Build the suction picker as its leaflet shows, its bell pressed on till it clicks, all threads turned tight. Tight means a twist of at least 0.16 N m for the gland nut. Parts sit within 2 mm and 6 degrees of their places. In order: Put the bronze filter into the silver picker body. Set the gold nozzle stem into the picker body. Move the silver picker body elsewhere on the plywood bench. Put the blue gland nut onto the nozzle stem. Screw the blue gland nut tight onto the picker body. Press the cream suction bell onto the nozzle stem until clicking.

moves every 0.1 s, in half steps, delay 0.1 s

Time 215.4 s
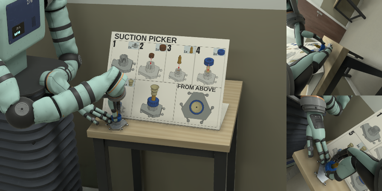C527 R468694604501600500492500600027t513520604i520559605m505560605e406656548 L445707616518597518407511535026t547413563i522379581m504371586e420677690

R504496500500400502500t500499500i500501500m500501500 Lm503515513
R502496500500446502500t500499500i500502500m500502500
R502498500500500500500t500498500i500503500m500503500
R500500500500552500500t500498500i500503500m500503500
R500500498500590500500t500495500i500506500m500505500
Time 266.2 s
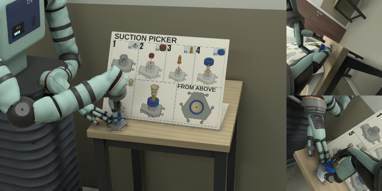C527 R468693603501600499491501600040t513513604i520566606m505566605e408655550 L445707616518597518407511535025t547413563i523379581m504371586e420677690

R502498502502424500500i500494500m500495500 Lm503516514
R504498500500476500500t500504500i500494500m500499500
R502498498500532502500t500499500i500499500m500499500 Li504529520
R500498498500578502500t500505499i500497499m500496499
R500500498500602500500t501509498i499495498m500494498e424550465
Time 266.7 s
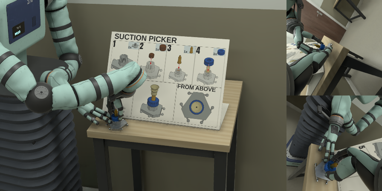C527 R468693604500600500451500587029t513518605i520560606m505561606e417649554 L445707616518597518407511536026t547413563i523379581m504371585e420677690

R502500498500608498500t501514497i499493498m500492497
R502500498500608498500e419550489
R502500498502608500500i499493499
R504498500502608500500t500505499i499497499m500496499e430548524 Li503529520
R504498500500608498500t500499500i499500500m499500500
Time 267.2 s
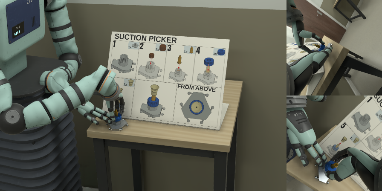C527 R468693604499600500548501588027t513520604i520560605m506560605e397662549 L445707616518597518407511535026t547413563i523379581m504371585e420677690

R502498498500576498500t500499500i500501500m500501500
R502498498500522498500t500498500i500502500m500502500
R502500500500466500500t500498500i500502500m500502500e513488481
R502502500500422500500t500497500i500503500m500504500 Lm502516514
R504500500500398500500t500496500i500505500m500504500e561452456
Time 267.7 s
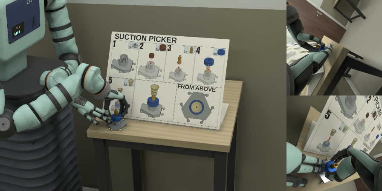C527 R468693604500600500579500561032t513517604i520562605m506562605e390668554 L445707616518597518407511536026t547413563i522379581m504371585e420677690

R504498498500392502500t500496500i500504500
R504498500502390502500i500502500e578450497
R504498500502390502500t500501500i500499500m500499500
R504496502502390502500t500506500i500493500m500495500
R502496500500392500500t500505500i500495500 Li504529520m503516515
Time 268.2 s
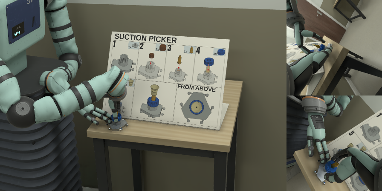C527 R468693603500600500491500600040t513513604i520566605m506566605e409654549 L445707616518597518407511536026t547413563i522379581m503371585e420677690

R502496500500426500500t500505500i500495500m500495500 Li505529520
R502498500500476502500t500504500i499500500m500499500 Lm504516514
R502498500500532502500i500501500e479518491 Lm504515514
R502500500500578500500t500500499i500499500m500498499 Lm504516514
R500500498500600500500t501505499i500495499m500495498 Lm504515514
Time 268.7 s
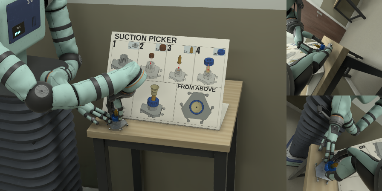C527 R468693604500600500452500587030t512519604i520562605m506562606e418649554 L445707616518597518407511536026t547413563i522379581m503371586e420677690

R500500498502608500500t502510498i499492499m500493498e418548469 Lm504515513
R502500500502608498500t502513497m499492498
R502498500500608498500t501511498e424548501 Lm504514513
R502498500500608500500t500505499i500497499m500497499 Lm503516513
R504500500502608500500t499499500i500500499m501501500e439550546 Lm503516514
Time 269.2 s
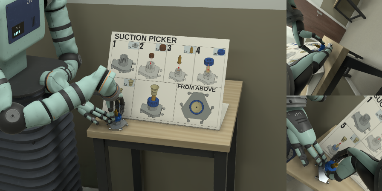C527 R468693604500600499548501588027t513520604i520560606m505560605e397661548 L445707616518597518407511535026t547413563i522379581m504371585e420677690

R504498498502574498500t499499500i500501500m501502500
R502498498500522498500t500498500i500502500m500503500
R502502502498466500500t500498500i500503500m500503500
R502502500498420500500t500497500i500504500m500504500
R504500498500398500500t500497500e559452457
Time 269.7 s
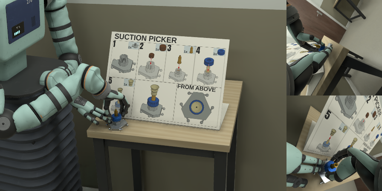C527 R468693604500600500579500561032t513517604i521562605m506563605e390667552 L445707616518597518407511535026t547413563i522379581m504371585e420677690

R504498498502392502500t500497500
R504498500502390502500e578452501
R504498500502390502500t500501500i499499500m499499500
R504496502502390502500t500505500i499495500m499494500
R502496500500392502500m500490500
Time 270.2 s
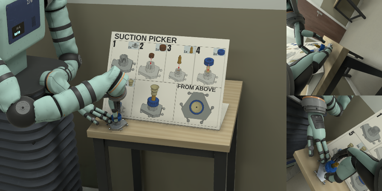C527 R468693603500600500491500600039t513514604i520565605m506566605e409654548 L445707616518597518407511535026t547413563i522379581m504371586e420677690

R502496500500424500500t500504500i500495500m500495500
R504496500500476500500t500503500i500495500m500501500
R502498498500532502500t500499500i500499500m500498499
R500500498500578500500t500505499i500498499m500495498e444540467
R500500498500602500500t501510498i499495499m500492498
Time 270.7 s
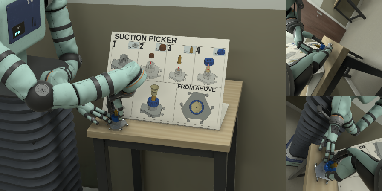C527 R468693604500600500451500587030t513518604i520561606m505562606e418647552 L445707616518597518407511536026t547413563i523379581m504371586e420677690

R502500498502608500500t501513497i499493498m500492498
R502500500502608500500e421546481
R502498500500608500500
R502498498502578498500e447534507
R502498498502534498500t502512497
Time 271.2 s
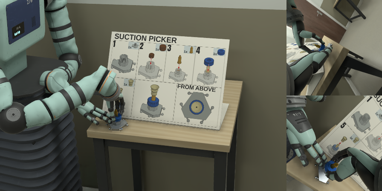C527 R468693604499600499548501588027t512520604i520560605m506560605e398660546 L445707616518597518407511535026t547413563i523379581m504371585e420677690

Rt501510498i499494499
R504498500t501508499i499495500m499494499
Rt501507499m499495499
R502500500500528500500t500504499i500498499m500498499
R502500500500574500500t500501500i500500499m501500500e462536538
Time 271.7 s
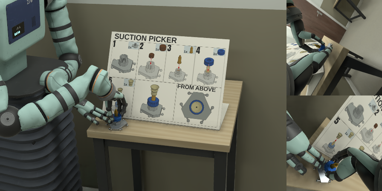C527 R468693604500600500561500579028t513519604i520560606m505559606e395662547 L445707616518597518407511535026t547413563i523379581m504371585e420677690

R502498500500566500500t500500499i500501500m501502500
R502498500500522498500t500499500i500502500m500502500
R502500500498468500500t501499500i500503500m500503500
R502502500498420502500t501497500i500504500m500504500e543460456
R504500498500398502500t500496500m500505500
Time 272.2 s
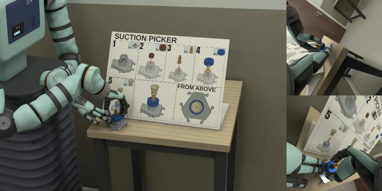C527 R468693604501600500580500561032t512517604i520562605m506562605e391665550 L445707616518597518407511535026t547413563i523379581m504371585e420677690

R504498498502392500500m500503500e567450480
R504498498502392502500i500501500
R504498502502392502500t500501500i500499500m499499499
R504498500502390502500t500505500i500495500m499494499
R502496500502390502500m500495500e579454551
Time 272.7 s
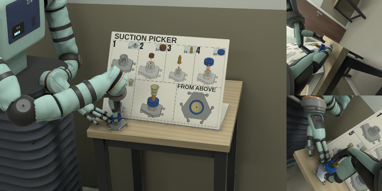C527 R468693603501600500491500600039t513514604i520565605m506566605e410652547 L445707616518597518407511535026t547413563i522379581m504371586e420677690

R502496500500424500500t500504500i500495500m500496500
R502498500500478500500t500504500i500495500m500501500
R502498500500532502500i500499500
R502498498500578502500i500498500m500498500
R502500498500602500500t501507499i499496499m500494499
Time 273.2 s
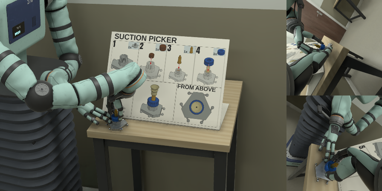C527 R468693604500600500451500587030t513519604i520560606m505563605e419647552 L445707616518597518407511536026t547413563i523379581m504371586e420677690

R502500500500606500500t501512497i499493498m500492498e420546465
R502500500500608500500i498492498
R502500500500608498500t501512497i499492498m500493498e424546493
R502500500502606498500t500505499i499496499m500497499
R502500500502608498500t500499500i500501500m500501500e439552540
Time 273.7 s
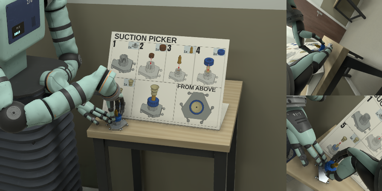C527 R468693604500600499548501588027t513520604i520560605m505560605e399658545 L445707616518597518407511535026t547413563i523379581m504371585e420677690

R504498500500574498500t500499500m500502500
R504498498500522500500t500498500i500502500m500502500
R502502500500466500500t500498500i500503500m500503500
R502502500498420500500t500497500i500504500m500504500e541460458
R502500498498398502500t500495500i500504500
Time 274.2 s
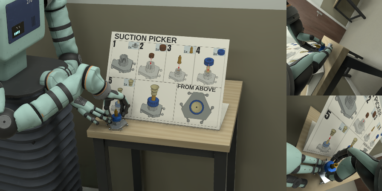C527 R468693604501600500579499561032t512517604i521562605m505562605e392664548 L445707616518597518407511535026t547413563i523379581m504371586e420677690

R504500498500392502500e567450484
R504498498502392502500
R502498500502390502500t500501500i499500500
R504496500502390502500t500506500i499495500m500494500
R504496500502392502500t500505500i500492500m500490500
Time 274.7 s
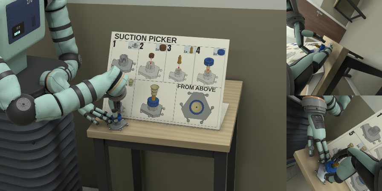C527 R468693603501600499491501600040t512513604i520566605m505566605e410651546 L445707616518597518407511535026t547413563i523379581m504371586e420677690

R504496500500424500500t500505500i500495500m500496500
R504496500500476500500t500504500i500495500m500502500
R502498498500532502500i500501500e479518487
R500500498500578502500t500501500i500498500m500497500
R500500498500602500500t501506499i499496499m500493499
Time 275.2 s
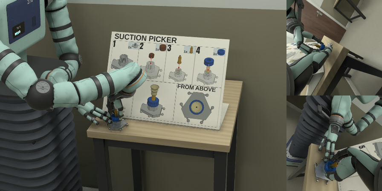C527 R468693604500600500451500587030t512519604i520561606m505563605e419646551 L445707616518597518407511536026t547413563i523379581m504371586e420677690

R500498498500608500500t502511497i499493498m500491498
R502500500500608500500t502512497i499493498e423542475
R502500500502608498500
R502498500502608498500t500505499i499497500m500497499e433548510
R502498500500606498500t500499500i500501500m500501500
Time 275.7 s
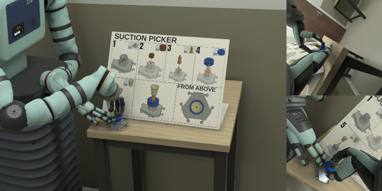C527 R468693603500600500549501587027t512520604i521560605m506560605e399657543 L445707616518597518407511535026t547413563i523379581m504371586e420677690

R502498500500574498500i500501500m500502500
R504498500500522498500t500498500i500502500m500503500
R502500500500468500500t500498500i500502500m500503500
R502502500500422502500t500497500i500504500m500504500e538458464
R504500500500398502500t500496500m500504500
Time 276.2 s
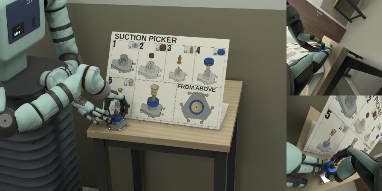C527 R468693603500600500580500561033t512517604i521562605m506563605e393662545 L445707616518597518407511535026t547413563i523379581m504371586e420677690

R504498500500392500500t501496500e565452490
R504498498502390500500m500501500
R502498500502390502500t501501500i499500500
R502496502500392502500t500505500i499495500m500494500
R504496502500392502500m500489500
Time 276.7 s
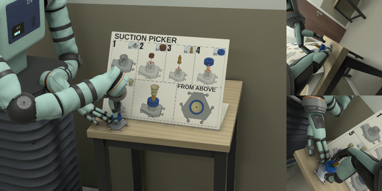C527 R468693603500600500491500600040t513513604i520566605m506566605e411649544 L445707616518597518407511535026t547413563i523379581m504371586e420677690

R504498500500424502500t500504500i500495500m500495500
R504498500500476500500t500503500i500495500m499500500
R502498498500532500500t500500501i500501500m500501499e477518485
R500498498500578500500t500503500i500498500m500495499
R500500498500600500500t501508499i499496499m500493499
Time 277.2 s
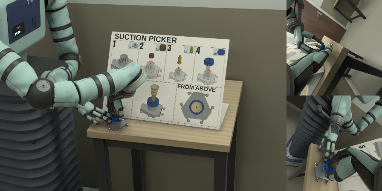C527 R468693604500600500452500588031t513518604i520561606m505562605e419645550 L445707616518597518407511536026t547413563i523379581m504371586e420677690

R502500498500608500500t501513497i499493499m500491498
R502500498502608500500e424540469 Li504529520
R502500500502606498500t501512497i499492498m500490497
R502500500502580498500
R502498500502536498500
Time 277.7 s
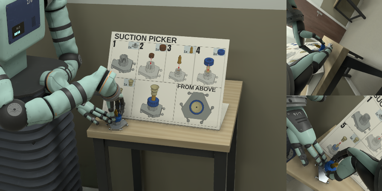C527 R468693604500600499548501588027t513520604i520560605m506559605e400655541 L445707616518597518407511535026t547413563i523379581m504371586e420677690

Ri499493499
Rt501509498i499496499m499493498
hold
hold
Rm500494498
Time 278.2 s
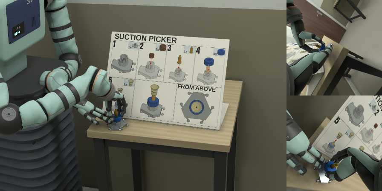C527 R468693604501600500561499579027t513519604i520560605m505559605e398657541 L445707616518597518407511535026t547413563i523379581m504371586e420677690

hold
hold
hold
hold
R502500500500546502500t500505499i500498500m500496499e477526521
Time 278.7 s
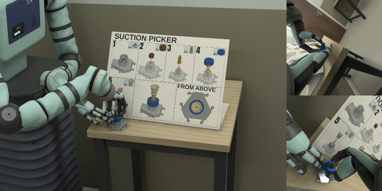C527 R468693604501600500561499579027t513519604i520560605m505559605e398657541 L445707616518597518407511535026t547413563i523379581m504371586e420677690

R502500500500584502500t500501500i500499500m500499500 Li503529520
R502498500500552500500t500499500i500501500m500501500
R502498500500500498500t500499500i500502500m500502500 Lm503515515
R502500500500448500500t501498500i500503500m500502500
R502502498498410502500t500498500i500503500m500503500e546452463 Lm503515514
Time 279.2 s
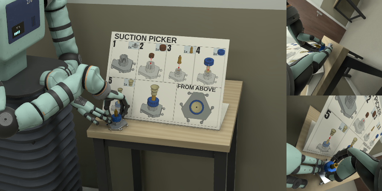C527 R468693604500600500580500560031t512517604i520561605m505561606e393662545 L445707616518597518407511536026t547413563i522379581m504371586e420677690

R504500498500394500500t500495500i500504500m500506500 Lm503516514
R504498500502392500500t500496500e566454500 Li504529520m503520517
R504498500502392502500m500503499 Lm503515513
R504498502502390502500t500504500i500497500m500495499 Lm504514512
R504498500500390502500t500506500i500495500 Lm504514511
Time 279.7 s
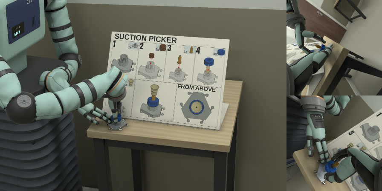C527 R468693603501600500493500600040t513513604i520565605m505566605e409649542 L445706616519596518407512535024t547413563i522380582m503373588e420677690

R502496500500400502500m500495500
R502496502500446502500t500505500i500495500m500496500 Li504527519m504514511
R502498500500500500500t500504500i500501500m500501500
R500498498498552500500t500500499i499500500m501500500e464524472 Li504528519
R500500498498590502500t500505499i499497499m500498499
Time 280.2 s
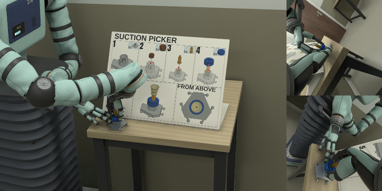C527 R468693604500600500450500586030t512519605i521562605m505561605e422642550 L445707616519597518407511536025t547413563i522379581m504371586e420677690

R502500498500606500500t501510498i499494499m500494499
R502500500502608498500t502513497i499493499m499493498
R502500500502608498500i499493499e428538472
R502500500502608500500t501509498i499495499m500495499
R502500500502608500500t500503500i500499500m500499500e441550514
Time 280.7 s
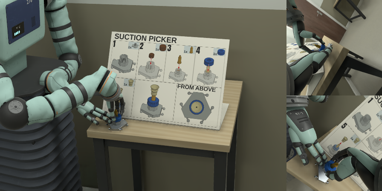C527 R468693603500600499546501589027t513521604i520561605m505560605e403652540 L445707616518597518407511535025t547413563i522379581m504371585e420677690

R502500500500600498500t499499500i500501500m501501500 Lm503515513
R504498500500556498500t500499500i500502500m500502500
R504498500500500498500t500498500i500502500m500503500 Lm503516514
R502502500500446500500t500498500i500503500m500503500
R502502500498410502500t500497500i500504500m500504500e544448467
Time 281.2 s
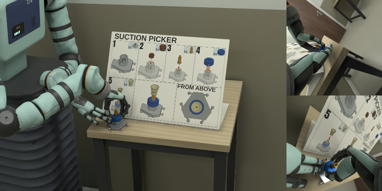C527 R468693604500600500580500560032t512518604i520563605m505563605e394660543 L445707616518597518407511535025t547413563i522379581m503371585e420677690

R504500498500396502500i500502500 Lm504516514
R504498500502390502500t500496500i500501500e564456504
R504498500502390500500
R504498500502392500500t501503500i500497500m500497500 Li505529520
R502496500500392502500t501505500i500495500m500492500
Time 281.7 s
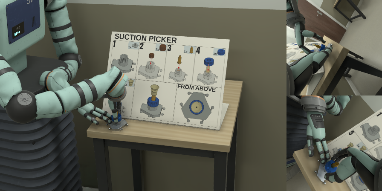C527 R468693603501600500493500600039t512514604i520565605m505566605e410648541 L445707616518597518407511535025t547413563i522379581m503372586e420677690

R502496502500400502500i500495500m500495500
R504498502500444502500t500504500i500495500m501500500
R502498500500498502500t500504500i499500500m500502500
R500498498500552500500
R500500498498590500500i499497499m500497499
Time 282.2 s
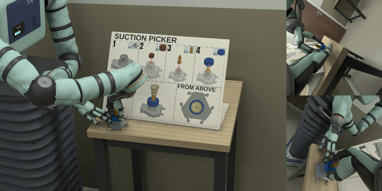C527 R468693604500600500450500586030t512519605i520561606m505563605e422641550 L445707616518597518407511535025t547413563i523379581m504372586e420677690

R500500498500604500500t501507499i499493499m500494499e427538448
R502500500502608500500t502512497i499491498m500492498 Li504528520m504515514
R502500500502610500500t502512497e430534468
R502498498502602498500t502513496i499491498m500493498
R502498500502562498500
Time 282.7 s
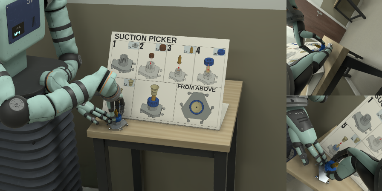C527 R468693604500600499545501589027t512520604i520560605m505560605e404650538 L445707616518597518407511535026t547413563i523379581m504371585e420677690

R504498500t502513497 Li504529520m504515514
Rt502511498i499493499m500494499 Lm503516514
Rt501509498i499494499m500496499
R502498500500502500500
Li504529520m503515514
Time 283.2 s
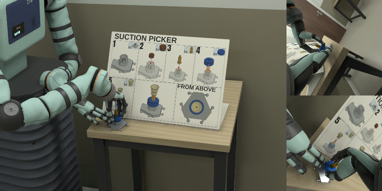C527 R468693604500600500560500580027t513520604i520560605m506560605e400652537 L445707616518597518407511535026t547413563i523379581m504371586e420677690

R502498500500500500500t501510498
hold
Rt501507498i499496499m500497499
Rt500502500i500499500m500499500 Lm503516514
Rt500499500i500501500m500501500
Rt500499500i500502500m500502500
Rt500498500i500502500m500502500 Lm503515513
Rt500498500i500503500m500503500 Lm503514512
Rt500496500i500504500m500503500
Ri500503500 Lm503515513
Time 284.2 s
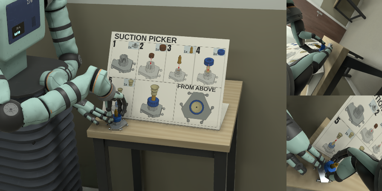C527 R468693604501600500561499579033t512517604i521563605m506563605e400652537 L445707616518597518407511535026t547413563i523379581m504371586e420677690

hold
hold
R502500500500492500500
R502500500500460500500i499500500e520484499
R502500498500430502500
